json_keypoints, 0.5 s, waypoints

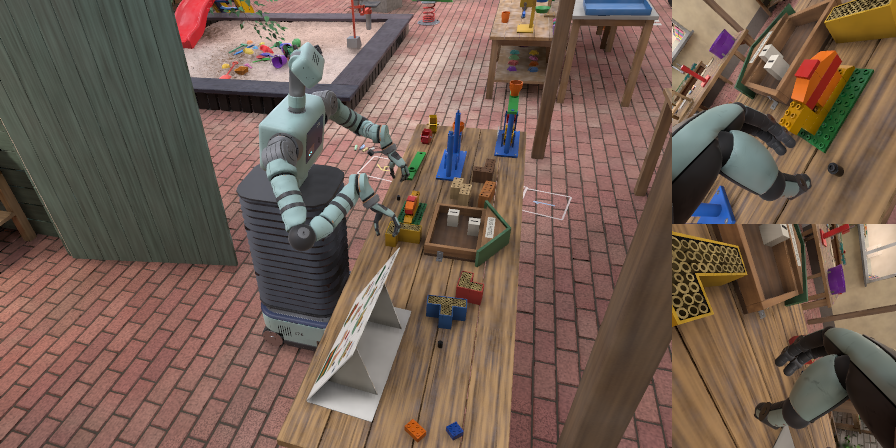R 446 -237 867, 7 -40 -91, 98 18 0, 42, tips 13 12 104, 20 67 105, 5 67 105. L 401 177 846, 0 0 -100, -94 34 0, 31, tips 13 -17 104, 20 -59 105, 5 -61 105. Base. Camera 780 -1589 1946, -29 75 -59, 95 31 -7
{"right": {"points": [437.3, -189.1, 976.7, 414.9, -243.0, 867.3, 476.3, -232.0, 867.1], "thumb": [12.6, 11.9, 104.0], "index": [20.2, 67.0, 105.0], "middle": [4.9, 66.9, 105.5]}, "left": {"points": [400.7, 177.6, 966.0, 376.9, 185.8, 846.0, 424.6, 168.4, 846.1], "thumb": [12.8, -16.6, 104.3], "index": [19.8, -59.1, 105.0], "middle": [5.4, -61.0, 104.9]}, "base": [0.0, 0.0, 0.000]}

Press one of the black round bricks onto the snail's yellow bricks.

{"right": {"points": [437.2, -189.6, 976.3, 414.9, -243.8, 867.1, 476.2, -233.2, 867.0], "thumb": [11.9, 11.7, 104.0], "index": [20.3, 67.2, 105.0], "middle": [4.9, 66.8, 105.5]}, "left": {"points": [397.2, 182.7, 936.6, 374.1, 190.9, 816.6, 420.4, 173.7, 816.6], "thumb": [13.1, -17.6, 104.7], "index": [20.0, -60.3, 105.1], "middle": [5.4, -60.3, 104.8]}, "base": [-0.5, 0.7, 0.001]}
